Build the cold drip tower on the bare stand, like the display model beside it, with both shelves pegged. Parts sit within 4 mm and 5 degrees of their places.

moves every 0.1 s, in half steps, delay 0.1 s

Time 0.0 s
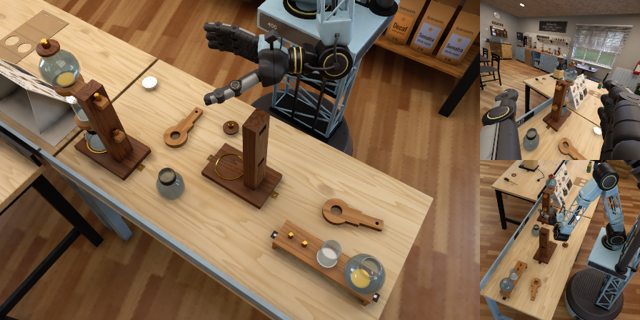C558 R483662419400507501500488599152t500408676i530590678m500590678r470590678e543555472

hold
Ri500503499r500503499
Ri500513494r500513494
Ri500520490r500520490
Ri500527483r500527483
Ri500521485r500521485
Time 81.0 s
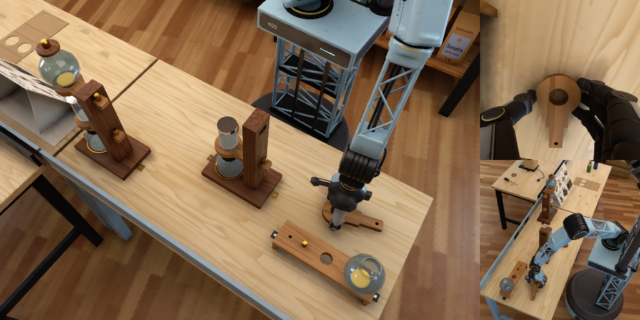C558 R571771374500600500536500593078t500446676i530539678m500547678r470535678e588599424

R491454513
R479436534
R467434555
R456434567
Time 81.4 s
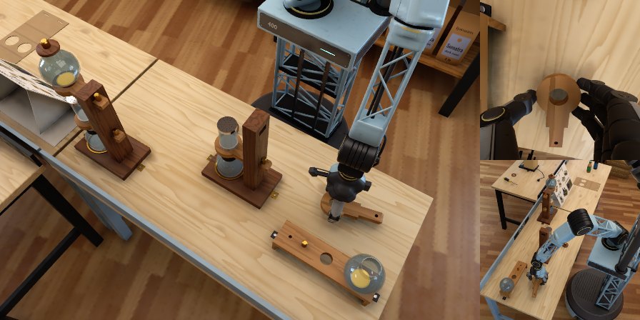C558 R568761378500600500536500593078t500446676i530538678m500547678r470535678e587592429

R453434573
R455434575
R455434573e490442565
R455434573502502502500e493444569
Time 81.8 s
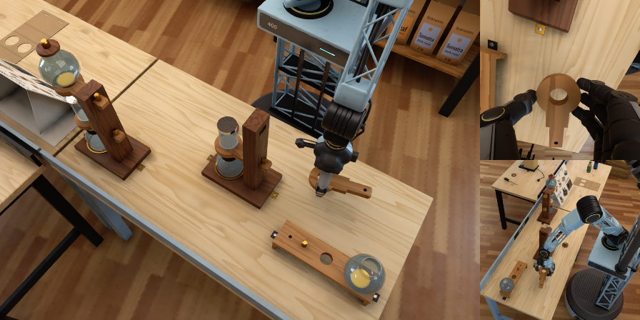C558 R558748393501600499536501593078t500446676i530538678m500547678r470535678e580577441

R455436573502504502500e483444572
R451436573502506500500e477446575
R449436571502506500500
R446436569502506500500e489456577
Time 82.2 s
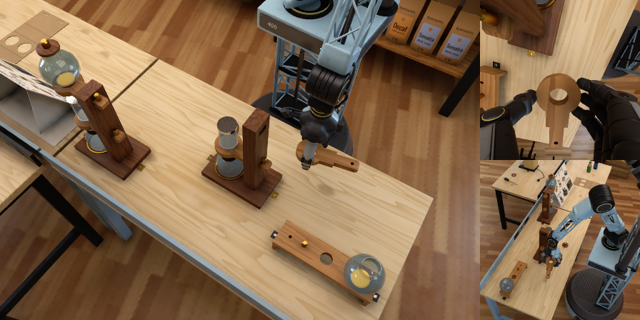C558 R548734409501600499539500592078t500446676i530538678m500547678r470535678e576565457

R444438568502508502500e493460577
R440438566502508502500e495464575
R434440563502508502500e485466574
R429442559502508502500e471470573
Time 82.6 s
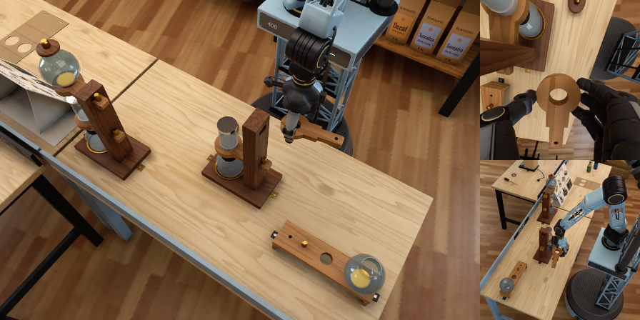C558 R536721423501600499543500590078t500446676i530538678m500547678r470535678e573556473

R423446556502510502500
R416448550502510502500
R412450543500508502500
R407454537500508502500e473490537
